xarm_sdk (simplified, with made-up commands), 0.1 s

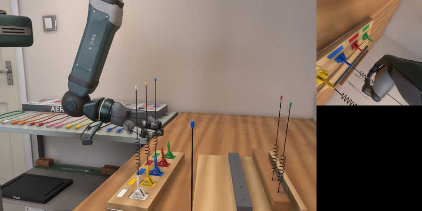R 156 -457 125, -37 -90 -23, 93 -36 -8, 0, tips 18 34 107, 19 53 108, 7 45 63. Base. Camera -522 -756 342, 90 40 -19, 40 -92 -1
arm.set_servo_cartesian([156.0, -456.6, 124.6, -160.2, 76.0, 88.2])
arm.set_gripper_position(3)
arm.move_thumb(18.4, 33.7, 107.1)
arm.move_index(18.8, 53.4, 108.5)
arm.move_middle(6.7, 44.6, 63.1)
base.move(0.0, 0.0, 0.0)

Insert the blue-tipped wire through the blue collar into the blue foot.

arm.set_servo_cartesian([156.0, -456.7, 121.5, -160.2, 76.0, 88.2])
arm.set_gripper_position(5)
arm.move_thumb(18.4, 43.7, 102.1)
arm.move_index(21.5, 43.5, 101.6)
arm.move_middle(6.7, 44.7, 63.0)
